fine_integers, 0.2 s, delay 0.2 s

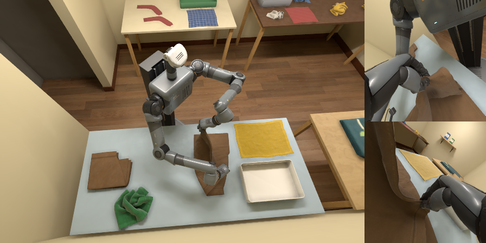R 637 -149 69, 5 19 -98, 33 92 20, 0, tips 15 39 125, 24 52 125, 6 51 126, -13 48 121. L 381 -59 273, 0 -1 -100, 75 66 -1, 0, tips 18 -44 121, 25 -59 125, 6 -57 124, -13 -52 121. Base. Camera 606 -540 1329, -31 35 -88, 76 65 0
63666,-14885,6862,5357,30642,3120,0,1531,3865,12500,2388,5181,12535,560,5142,12569,-1261,4760,12118,38056,-5851,27277,-12953,-28607,102,0,1772,-4389,12051,2459,-5920,12496,560,-5730,12388,-1301,-5210,12136,0,0,0

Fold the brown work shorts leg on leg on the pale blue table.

63423,-17359,9225,6271,30637,2079,0,2187,7757,10534,2198,2806,11371,560,3950,11900,-1309,4796,12043,38054,-5850,27301,-12952,-28612,101,0,2100,-6646,10911,2261,-3939,11668,560,-4927,11986,-1309,-5192,12129,-2,0,-3
